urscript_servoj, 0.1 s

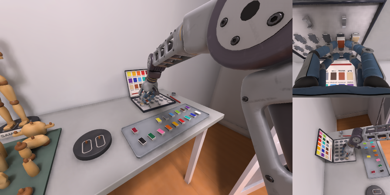R joints -33 26 81 8 48 -108, 852 403 42, 29 31 -90, -74 67 -1, 16, tips 18 -16 147, 18 16 147, -18 13 146, -18 -12 146. Torso joints 26. Base. Head 18 24. Camera 300 219 303, 87 29 -40, 31 -95 0
servoj([-0.5796, 0.4521, 1.4157, 0.1359, 0.8450, -1.8926])
rq_move(222)
set_thumb([0.018, -0.016, 0.147])
set_index([0.018, 0.016, 0.147])
set_middle([-0.018, 0.013, 0.146])
set_ring([-0.018, -0.012, 0.146])
set_torso([0.026])
set_base([0.000, 0.000, 0.0000])
set_head([0.3182, 0.4128])

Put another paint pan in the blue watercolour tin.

servoj([-0.5780, 0.4555, 1.4319, 0.1392, 0.8257, -1.8978])
rq_move(254)
set_thumb([0.018, -0.014, 0.146])
set_index([0.018, 0.014, 0.147])
set_middle([-0.018, 0.012, 0.146])
set_ring([-0.018, -0.011, 0.146])
set_base([0.000, 0.000, -0.0002])
